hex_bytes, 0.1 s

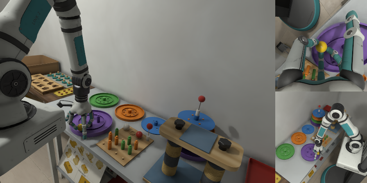R -245 534 706, -5 100 -5, 69 7 72, 31, tips 0 -23 146, 94 -31 143, 14 20 146, -14 19 146, -90 -29 145. Base. Camera 583, 4 40 91, 100 -9 0

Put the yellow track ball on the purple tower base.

80C7FC814800800800E518007DA80D80080080081A82680D7DA82680D800800800800800800
